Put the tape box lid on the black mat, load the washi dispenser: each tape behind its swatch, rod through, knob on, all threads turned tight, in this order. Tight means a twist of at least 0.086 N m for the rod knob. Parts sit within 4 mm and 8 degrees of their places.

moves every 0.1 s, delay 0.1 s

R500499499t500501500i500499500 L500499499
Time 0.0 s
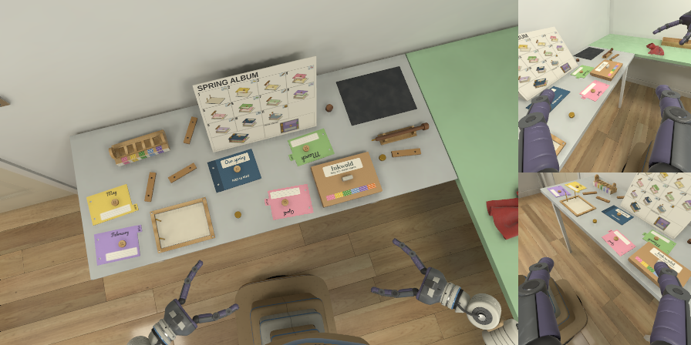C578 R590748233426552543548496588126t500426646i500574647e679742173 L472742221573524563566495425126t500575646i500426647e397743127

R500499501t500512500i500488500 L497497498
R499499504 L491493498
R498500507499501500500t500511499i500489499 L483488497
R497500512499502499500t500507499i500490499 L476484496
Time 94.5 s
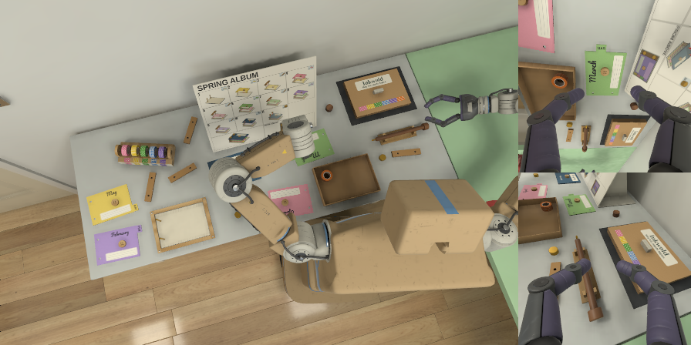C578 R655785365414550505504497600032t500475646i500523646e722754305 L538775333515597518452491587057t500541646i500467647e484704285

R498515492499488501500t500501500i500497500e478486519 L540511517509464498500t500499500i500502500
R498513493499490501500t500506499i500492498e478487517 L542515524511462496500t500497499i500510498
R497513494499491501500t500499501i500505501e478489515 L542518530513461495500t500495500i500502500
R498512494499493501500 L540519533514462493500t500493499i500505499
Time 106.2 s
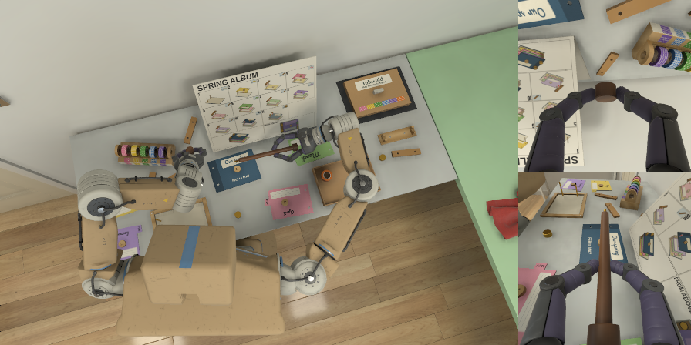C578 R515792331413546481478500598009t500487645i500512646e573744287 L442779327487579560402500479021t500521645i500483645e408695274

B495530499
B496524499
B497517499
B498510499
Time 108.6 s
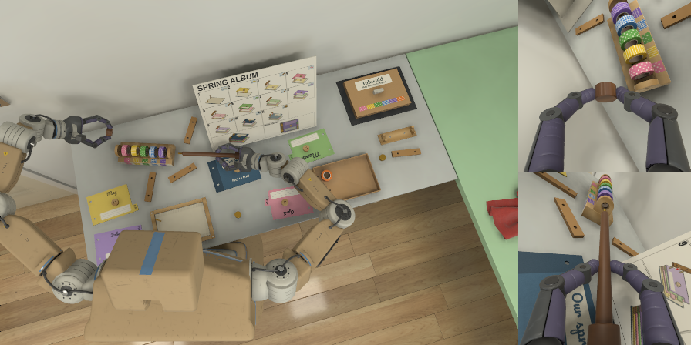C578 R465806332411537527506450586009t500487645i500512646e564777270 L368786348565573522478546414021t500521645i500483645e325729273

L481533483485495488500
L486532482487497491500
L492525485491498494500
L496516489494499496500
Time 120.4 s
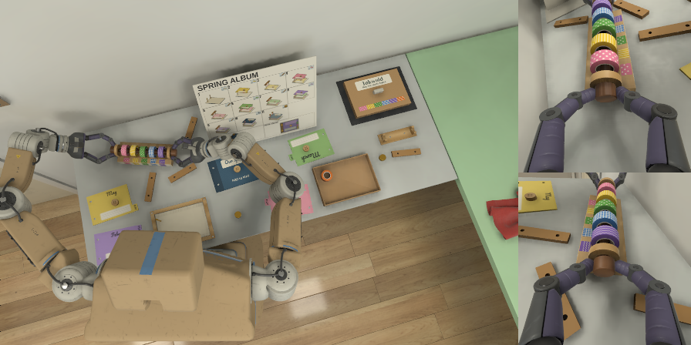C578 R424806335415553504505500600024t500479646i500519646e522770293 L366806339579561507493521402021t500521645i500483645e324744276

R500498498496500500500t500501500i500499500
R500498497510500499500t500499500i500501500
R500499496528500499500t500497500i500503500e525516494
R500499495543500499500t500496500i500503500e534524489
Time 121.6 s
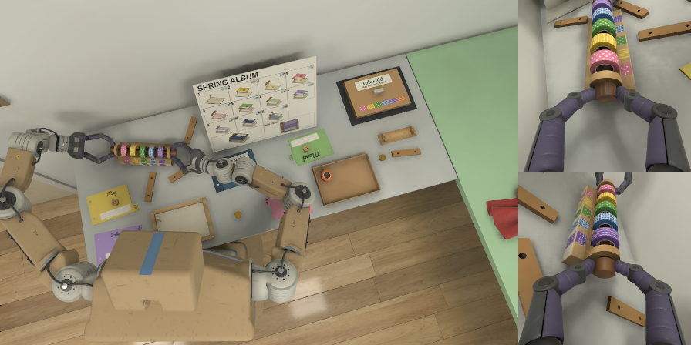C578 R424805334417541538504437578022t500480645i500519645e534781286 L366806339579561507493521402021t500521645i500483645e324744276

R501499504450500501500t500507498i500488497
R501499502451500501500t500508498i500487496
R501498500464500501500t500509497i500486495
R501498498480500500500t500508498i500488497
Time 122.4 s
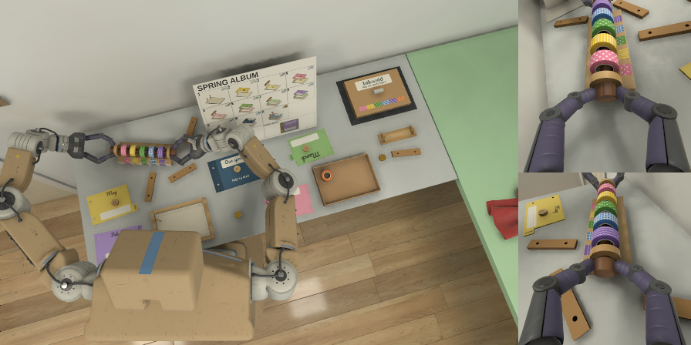C578 R424805335415553499505510599024t500479645i500520646e519769293 L366806339579561507493520402021t500521645i500483645e324744276

R501498494549500499500
R501498495547500500500
R501499496533500500500t500508498i500488497
R501500498518500500500t500503501i500497501
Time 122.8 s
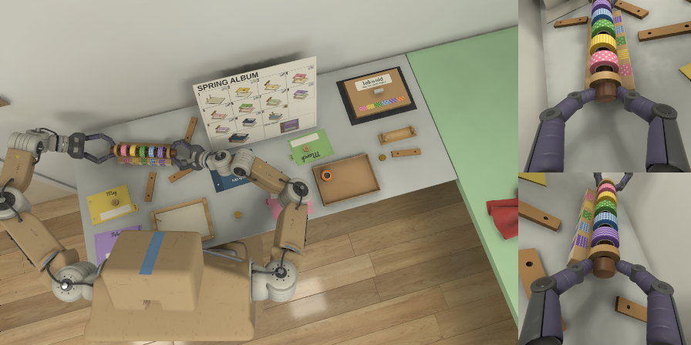C578 R424805334417544534504444583029t500477646i500522646e533780287 L366806339579561507493521402021t500521645i500483645e324744276

R501499499503500500500t500507498i500489497
R501499500490500501500t500515494i500478491e496491505
R500498501472500501500t500517492i500475488
R501498502457500501500t500510496i500484494
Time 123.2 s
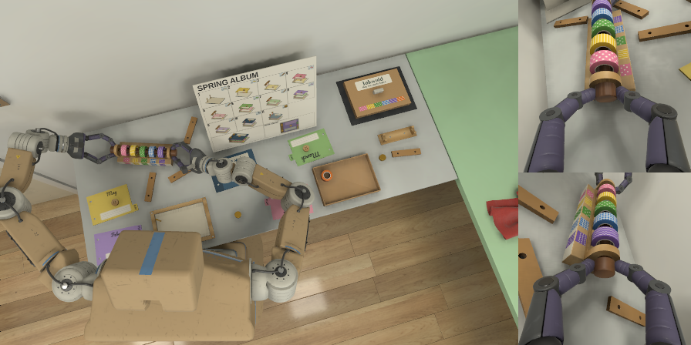C578 R424805334417541538504437578022t500480645i500519646e534782286 L366806339579561507493520402021t500521645i500483645e324744276

R501498503450500501500i500485494 L500499499
R501499503451500501500t500509497
R502499500464500501500i500486495 L500498498
R502498499479500500500i500485495 L499498498
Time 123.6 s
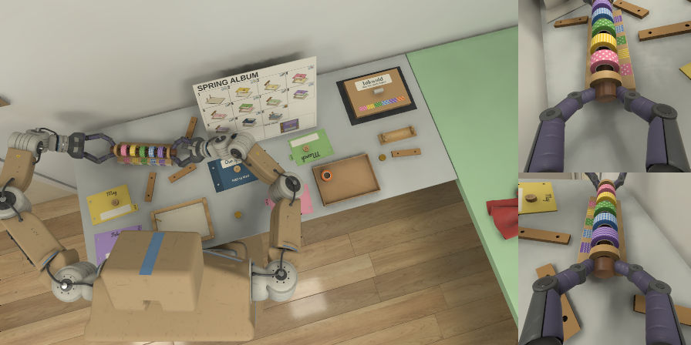C578 R424805335415553505505500600022t500480645i500519645e522771293 L366806339579561507493521402021t500521645i500483645e324744276

R502498498492500499500
hold
R501499498500500500500
R501499498t500508497i500486495
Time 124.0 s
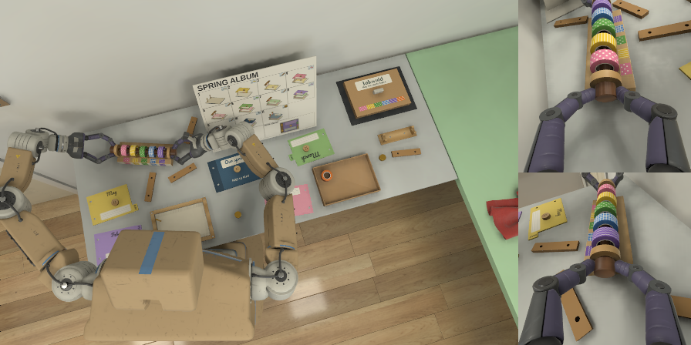C578 R424805335415552495505519598022t500481645i500519646e516766294 L365806339579561507493520402021t500521645i500483645e324744276

Ri500487495
R501499498501500500500t500506498i500490497 Lt500487495i500519492
R501499498507500500500t500502499i500497499 L499498498498499500500t500495499i500507498e502498502
R501499498515500500500t500499500i500501500 L498497497496499500500t500501500i500499500e505497505
R501499497528500499500t500497500i500503500e525516494 L498497497495499500500t500503500i500497500
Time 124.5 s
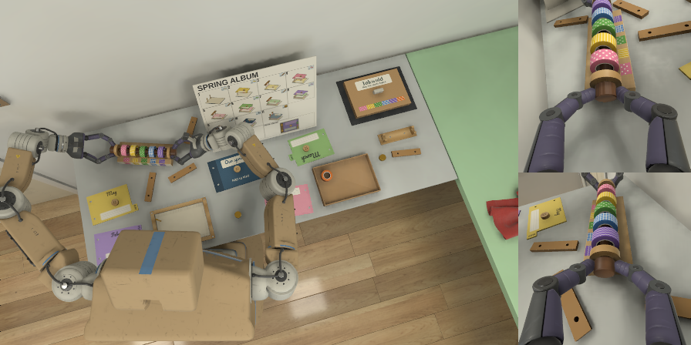C578 R424805335415552497506515599023t500480645i500519646e518767294 L365806339579561507494519402022t500521645i500483645e324744276

R500499496541500499500i500503500 L500498499494499500500
R500499495547500499500 L501499499493500500500
R501499495546500499500t500503501i500498501 L502498499493500501500t500497501i500500501
R502499496534500500500t500505499i500491498e516519488 L502498499495500501500t500492498i500511497
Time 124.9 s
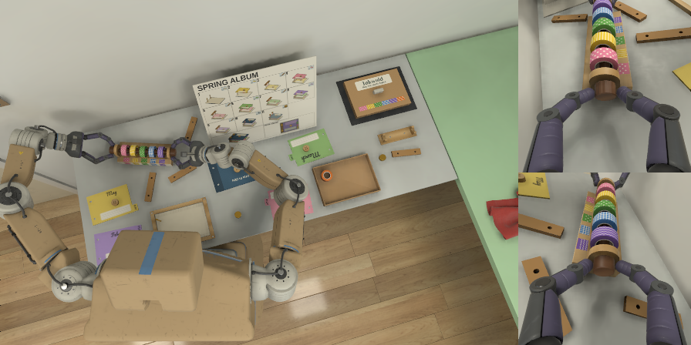C578 R424806335417549525505461592029t500477645i500522646e530777289 L364806338579561502495510401027t500524645i500480646e328743279

R502499498519500500500t500505499i500492498 Lt500483494i500525490
R500499500503500500500 L501499498505500499500t500477490i500533484
R500499500489500501500t500506499i500492498 L501499497514500499500t500482493i500527488
R500498501474500502500t500507498i500492498 L501501495528500499500t500484494i500523490
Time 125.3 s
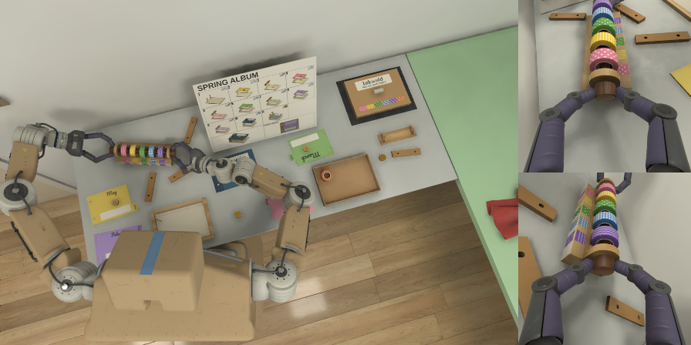C578 R424805334417541539504435576024t500478646i500519645e534782286 L364805338579561501494509401021t500520645i500482645e329743280

R500497502461500501500t500508498i500490498 L501501494542500499500t500488496i500519493
R500498502454500501500t500508497i500488496 L500501494549500499500t500490497i500517494
R500498502454500501500t500509497i500487496 L500501495548500498500t500491497i500516494e477523451
R501498501463500501500t500511497i500486495 L501500496538499498500t500492497i500515495
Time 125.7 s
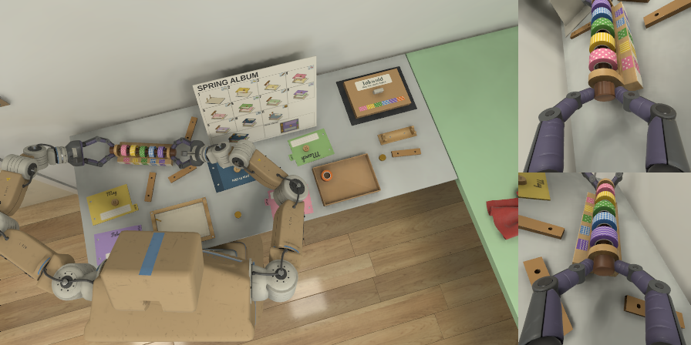C578 R424806335416552515506480598023t500479646i500518646e526774291 L365806338581550532495560420021t500519645i500481646e311752257

R501498500477500501500t500509497i500488496 L501499497523499499500t500494498i500512496
R501498499495500500500t500503499i500495499 L501498498506500500500t500498499i500504499
R501498497510500499500t500499500i500501500 L501498499491500500500t500501500i500499500
R501498496527500499500t500497500i500503500e525516494 L502498501473500500500t500502500i500497500
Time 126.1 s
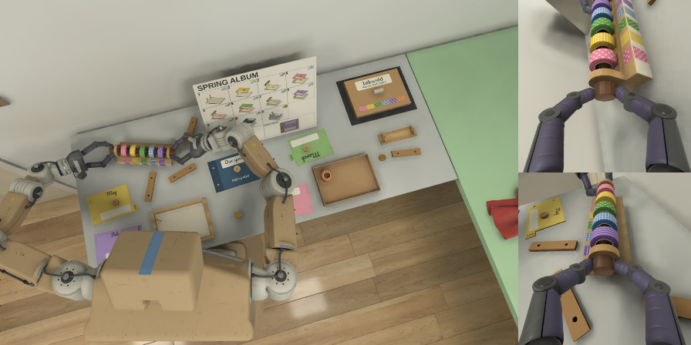C578 R424806336415552497506515599023t500479646i500518646e517767294 L364806338581534547496584446023t500521645i500481646e307756249

R500499496541500499500t500497500i500503500e532522490 L501497502458500501500t500502500i500497500
R501499495545500499500 L501497502452501502500t500502500i500498500
R501500495544500499500t500502500i500499501 L502497502452501502500t500499501i500501501
R501500496534500500500t500504499i500496499 L502495502463500502500t500497500i500506499
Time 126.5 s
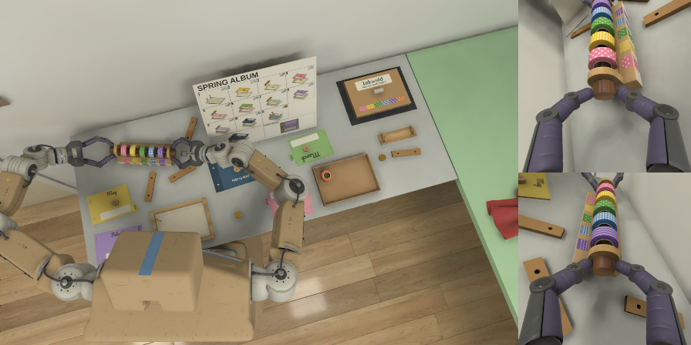C578 R424805335417550524505463593029t500476646i500521646e530776290 L364806338581555522495544411029t500523646i500478646e314749264

R501499497522500500500t500511497i500485495 L502493502476499502500t500488496i500518494
R500499499507500500500t500507498i500491497 L502495500492500502500t500479491i500530486
R500499499493500500500t500505499 L502498498507500501500t500483493i500524489
R500498500479500501500t500506498i500493498 L502501495522501499500t500491497i500514495
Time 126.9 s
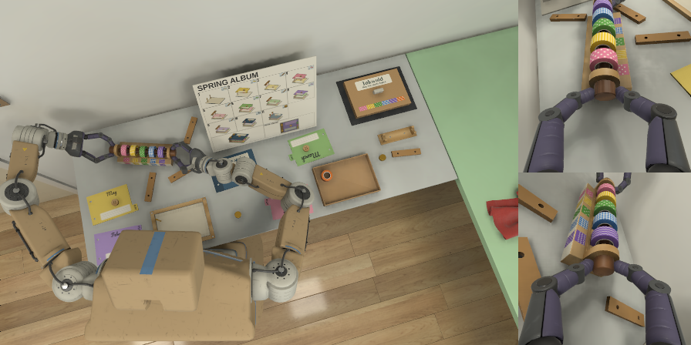C578 R424805334417540539504434575023t500479645i500518645e534783285 L364805338579561501495509401021t500520645i500482645e330743281

R500498502465500501500t500507498i500491497 L501501494536501499500i500512496e452524444
R500498502457500501500t500507498i500490497 L500500495545500499500i500514496e457527435
R501499502453500501500t500508498i500488497 L500499495549499498500i500516494e470526440
R501499502460500501500t500509497i500487496 L501499496542499498500i500517494
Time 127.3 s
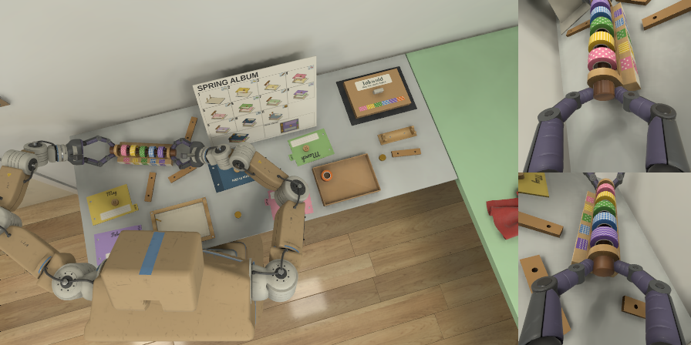C578 R424805335416551518505474596023t500479645i500518645e527775290 L365806338580552528494554416022t500519645i500480646e312752260

R501498500473500501500t500510497i500485495 L501498497529499498500i500516494
Rt500505499i500493498 Lt500495499i500508498
R501498498503500499500t500500499i500501500 L501498498497500500500t500499500i500499500
R501499497520500499500t500498500i500503500 L501498500480501501500t500502500i500497500
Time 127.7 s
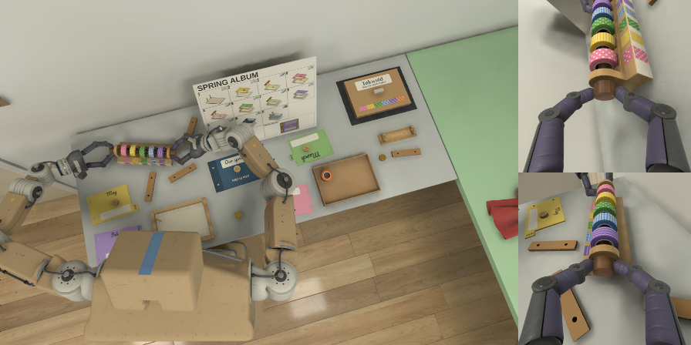C578 R424805335415552496506516599023t500479645i500518645e517767294 L364806338581533548497585447022t500520645i500481646e307757248

R501499496536500499500t500497500i500503500e531522491 L502497502463501501500t500502499i500496500
R501498495543500499500e531523489 L502497502455500501500i500498500
R501499495543500499500t500499500e526523487 L502496501454500502500t500501500
R501500496537500500500t500501501i500501501 L502497501459500502500t500500501
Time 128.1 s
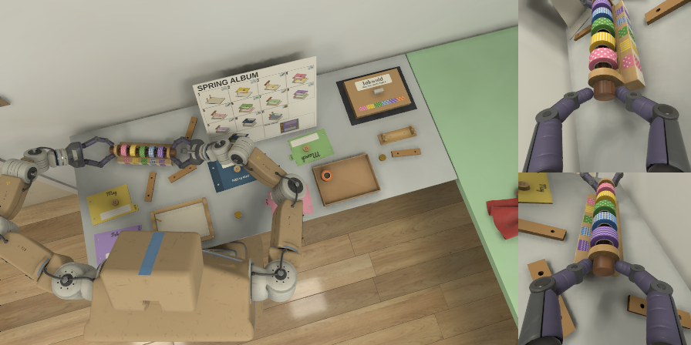C578 R424805335417551521505470595028t500476645i500521646e528775290 L364806338581552527495551414028t500522645i500477646e313752261

R501500496527500500500t500507499i500491498 L501495502470500502500t500495499i500510497e553480556
R501500498516500500500t500510497i500486496 L501494502482500502500t500485495i500524491
R500498500502500500500t500505498i500493498 L501496499498500501500t500476489i500536482
R500499499489500501500t500505498i500493498 L502499497512500500500t500481492i500527488
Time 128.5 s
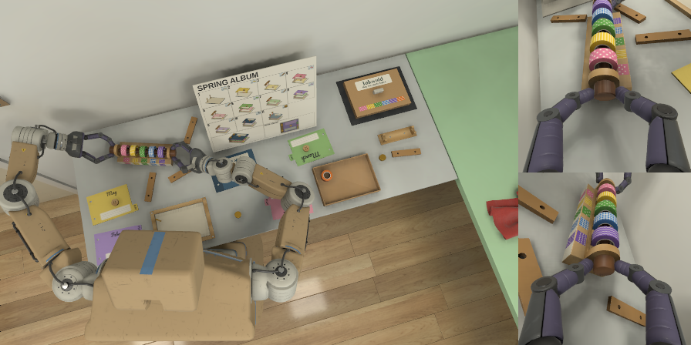C578 R424805335417540540504434575024t500478646i500518645e534783286 L364805338579561501495508400022t500520645i500481645e331744282

R500498500477500501500t500506499i500492498 L501501495524501500500t500482493i500525490
R500497501470500501500t500507498i500491497 L501500495532501500500t500484494i500523491
R500498501464500501500t500508498i500489497 L500500496538500499500t500485495i500522491
R501499502458500501500i500488496 L501500496544499498500t500487496i500521492
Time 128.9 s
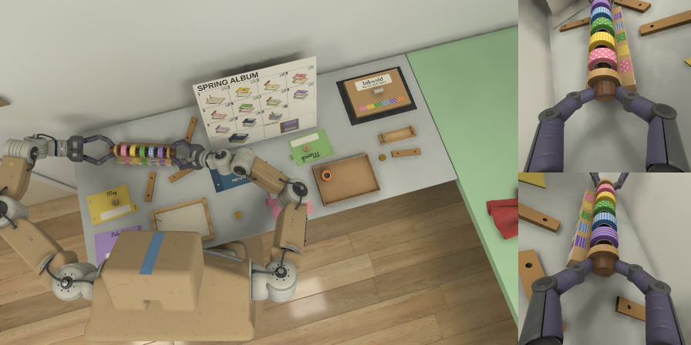C578 R424805335417548527505459591023t500479645i500518645e530778289 L365806338580557519494538408021t500519644i500481645e317750267

R501499502459499501500t500509497i500486495 L501500496544499498500t500488496i500519493
R501498501470500501500t500510497i500485495 L501499496533500498500t500489496i500518493
R501498499486500500500t500506498i500491497 L501498497516500499500t500493498i500511497
R501498498501500499500t500501500i500499500 L502498498500500500500t500499500i500502500e501497501
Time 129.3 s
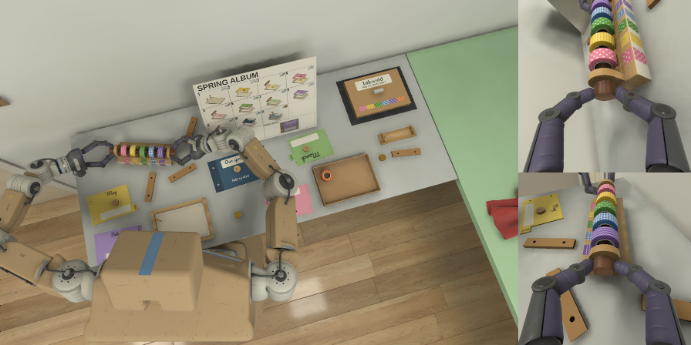C578 R424805335415552498505513599023t500479645i500518645e518768294 L364806338581535546496583444021t500520645i500481645e307759248

R501499497517500499500t500498500i500502500 L502498500484500500500t500502500i500498500e504492516
R501499497533500499500t500497500i500503500e529520492 L502498501466500501500t500503500i500497500
R501499496541500499500 L501497501457500502500
R501498495539500500500 L501496501457500502500
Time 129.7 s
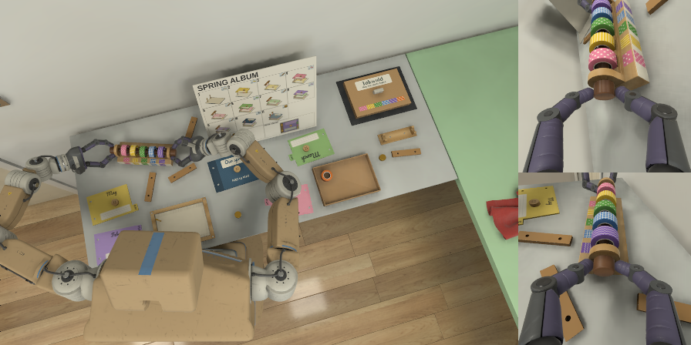C578 R424806335416553509505491599027t500477645i500520646e524772292 L365806338581545538496569427026t500522646i500479646e309756254

R501499496534500500500i500502500 L502497501462501501500i500499500
R501500497530500500500t500503501i500498501 L503496502467500501500t500498500i500502500e554475563
R501500497522500500500i500502501 L502495502477499502500t500491497i500514496
R501499498511500500500t500501500i500499500 L501496500489500502500t500482493i500527489
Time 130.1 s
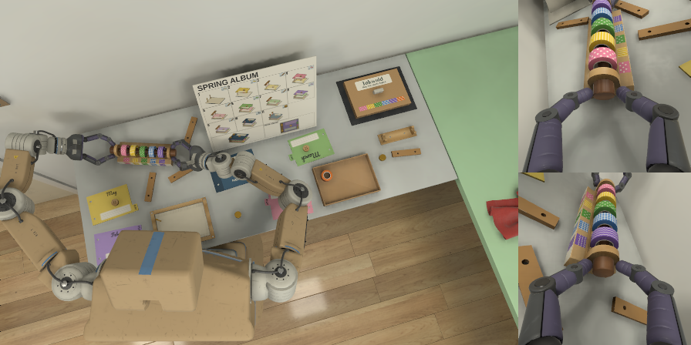C578 R424805335417543535504441581030t500476646i500522646e533782286 L365806338580559506495517402029t500523646i500478646e327746278

R500499500498500500500t500505498i500494498 L501498498503501501500t500479491i500530486
R499498501486500501500t500506498i500490498e494488508 L502500496514501500500t500485494i500521491
R500497501477500501500t500507498i500490497 L502500495524500499500t500486495i500520492
R500497500472500501500t500507498i500491497 L500499495530500499500i500519493
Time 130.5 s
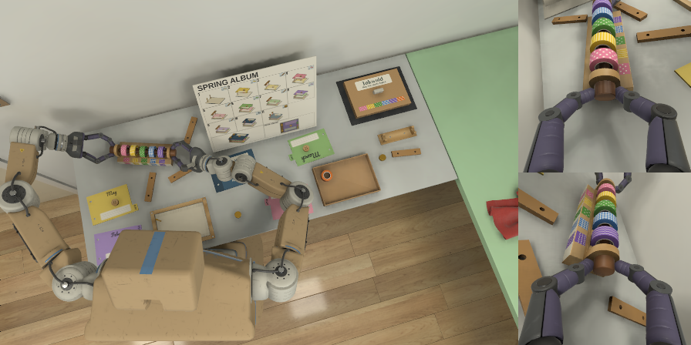C578 R424806335417543536504441581024t500478645i500519645e533781286 L365806338579560506494518402021t500519645i500482645e327746279

R500498500468500501500t500508498i500489497 L499499496534500499500t500488496i500519493
R501499502460500501500t500509497i500488496 L500500496542500499500i500518493
R501499503459500501500t500510497i500487496 L501500496544499498500t500489496e480518451
R501498501469500500500t500511496i500485495 L500499496533499498500i500517494
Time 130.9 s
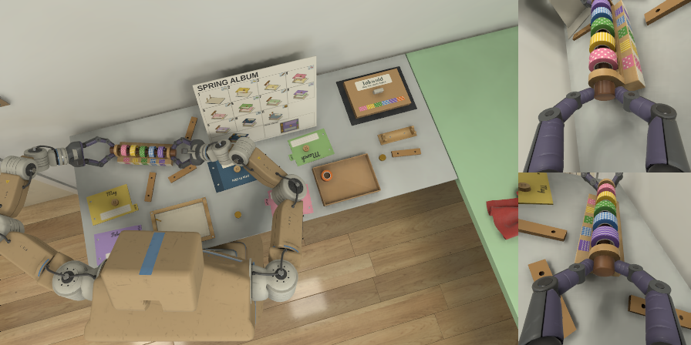C578 R424806335415552511505487599023t500479646i500518645e525773291 L365806338581548535495565424021t500519645i500481646e310758256

R501498500482500500500t500512496 L500498496520499499500t500490496i500516494
R501499499493500500500i500483494 L501499497509500499500t500490497
R501498498498500500500i500484495 L501499498i500515495
Rt500511496i500485495
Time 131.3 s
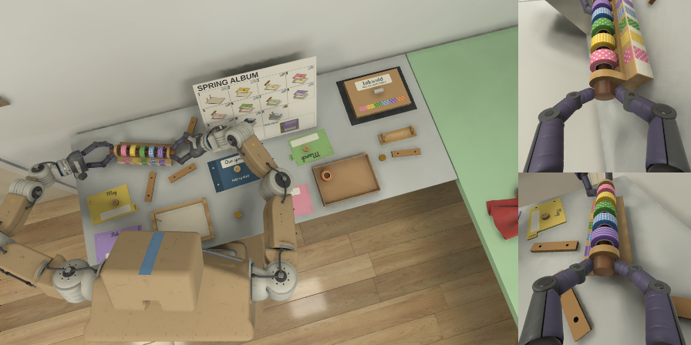C578 R424805335415552495505519598022t500479646i500518645e516766294 L365806338581532549497586449022t500520645i500481646e307760247

Rt500510497i500486496 Lt500490497i500514495
Rt500509497i500487496 Lt500491497i500513495
Ri500488496 Lt500492497i500512496
Rt500508497 L500499499t500493497i500511496
Ri500489497 Lt500493498
Li500510497
Li500511496
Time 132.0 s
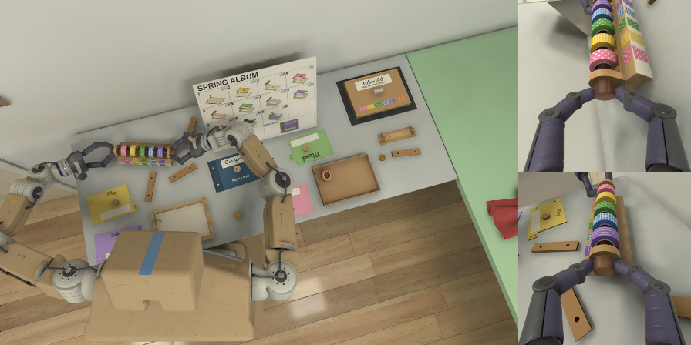C578 R424805335415552495506519598023t500479646i500518646e516766294 L364806338582531549497586450022t500520646i500481646e307761247

Ri500490497
Rt500507498i500491497 Lt500493498i500509497
R501499498505500500500t500503499i500496499 L501498500496500501500t500497499i500504499
R501499497511500500500t500499500i500501500 L500497500489500501500t500501500i500499500
R501499497524500499500t500497500i500503500 L501496501475500501500t500503500i500497500
R501499496538500499500t500497500i500503500e531523491 L501496502460500501500t500503500i500497500
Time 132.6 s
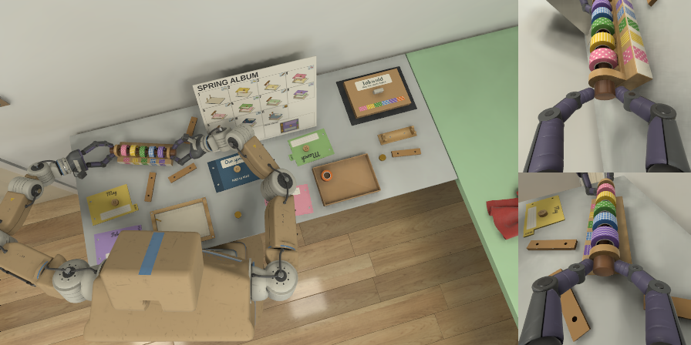C578 R424805335415553499506512599024t500478646i500519646e518769293 L364806338581535546497582443024t500521646i500480646e308760248

R501498496539500500500 L502495501459501502500
R501499496531499500500i500503500 L503495500467501502500i500498500
R501499496526500499500 L503497500471501501500t500501500
R501499496524500500500t500504500i500498501 L503498500473500501500t500496500i500503500e549476555
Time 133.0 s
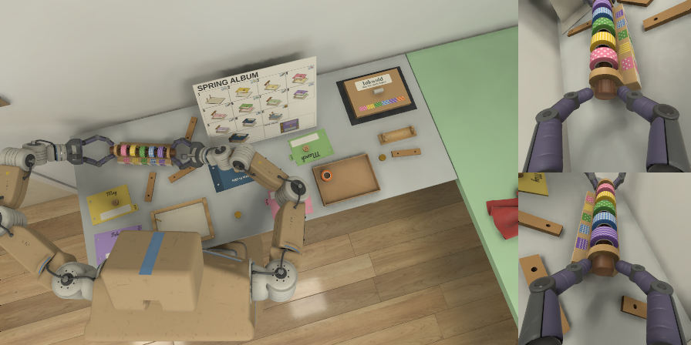C578 R424805335417549526505460591030t500475646i500522646e530778289 L364806338580556520495541409030t500524646i500478646e317753267

R501500497521500500500t500505499i500493499 L502495502478500502500t500494498i500508498
R501500498516500500500t500500501i500498500 L501494502484500502500t500497500i500502500
R500499500504500500500t500506498i500493498 L501496500496500501500t500494498i500509497
R500498499491500500500t500506498i500493498 L502499497509500500500t500488496i500516494
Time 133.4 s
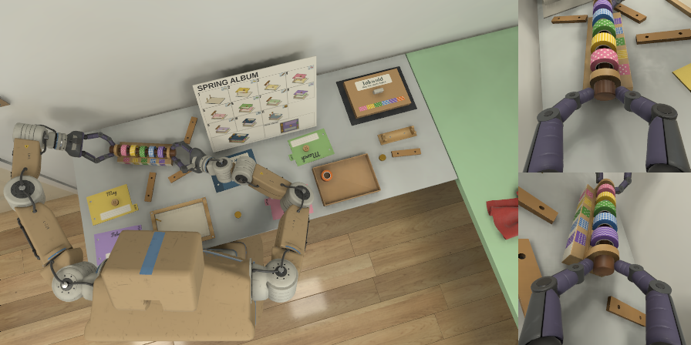C578 R424805334417540540504434575025t500478646i500520646e534783285 L364805339579561501495508400025t500521645i500480646e335745285

R500497499484500501500t500508497i500491497 L502501494516501500500t500484494i500521492e469512474
R500498500481500501500t500508498i500490497 L501500494520501500500t500486495e460519463
R501498501479500501500 L501498496523500500500i500520493
R501498500478500501500t500506499 L501498497524499499500t500488496i500518494
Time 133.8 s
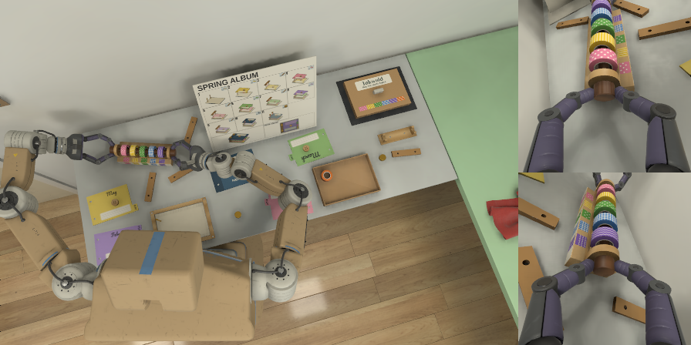C578 R424805335417546531505450586023t500480645i500519645e531780287 L364806338580559512494528404021t500519645i500481645e323750275

R501499501474500500500t500505499i500492498 L501500497528500499500t500489496i500517494
R501499503463500500500t500504499i500493498 L501501497539500498500t500490496i500516494
R501499502461500501500t500505498i500492497 L501500496541500498500t500491497i500514495
R501498500473500501500 L501499495530500498500i500513495
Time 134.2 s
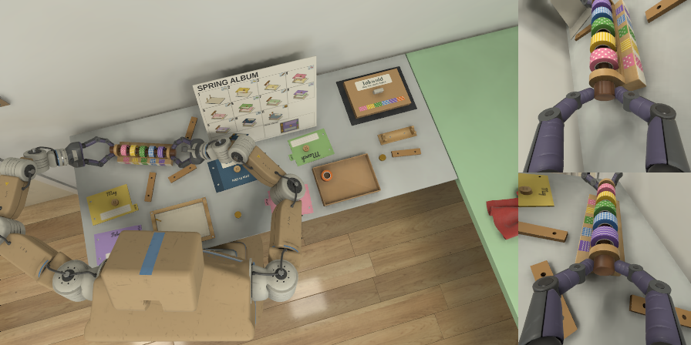C578 R424806335416553509505491599023t500479646i500519646e523773292 L364806338581546537495568426021t500519645i500481646e310760255

R502498500487500500500t500503499i500495499 L502498497516500499500t500495499i500507498
R502498499503500500500t500501500i500499500 L502498498499500499500t500499500i500501500
R502499498518500499500t500498500i500502500e518511496 L502498500482500500500t500501500i500498500
R501499496534500499500t500497500i500503500 L502498501464500501500t500503499i500497500
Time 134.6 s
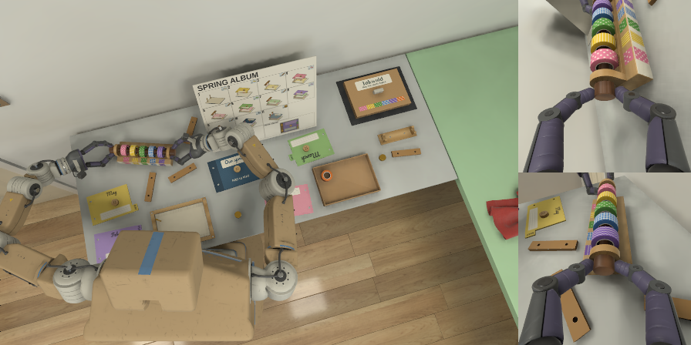C578 R424805335415552498505513599024t500479646i500519646e518768294 L364805338581534547496583445023t500521646i500481646e308762247

R501499495539500499500t500497500i500503500 L502497501459500501500
R501498496530500500500 L502495500467500501500
R501499497522500500500 L502496500476501502500t500501500i500499500
R500499497519500500500i500502500e510509494 L502498499479501502500t500501501i500498501
